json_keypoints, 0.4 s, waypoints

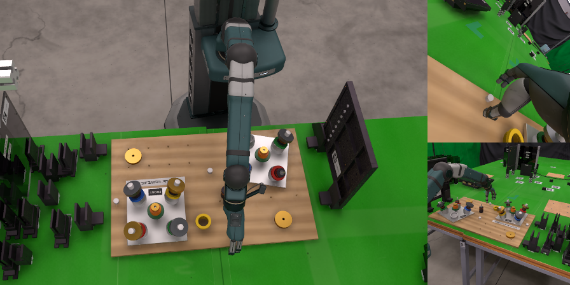R 777 -173 54, 2 -1 -100, 97 -25 2, 69, tips 15 5 124, 21 89 125, 4 88 125. Base. Camera 1157 -405 1448, -46 15 -88, 22 97 6
{"arm": {"points": [774.9, -171.9, 173.6, 733.9, -161.4, 52.8, 819.6, -183.7, 54.3], "thumb": [15.2, 4.8, 124.3], "index": [21.4, 88.5, 125.4], "middle": [3.7, 88.4, 125.2]}, "base": [0.0, 0.0, 0.000]}

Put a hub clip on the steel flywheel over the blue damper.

{"arm": {"points": [773.1, -171.4, 156.5, 744.3, -164.0, 36.0, 805.7, -180.0, 37.0], "thumb": [15.2, 17.8, 124.3], "index": [21.4, 75.5, 125.4], "middle": [3.7, 75.4, 125.3]}}
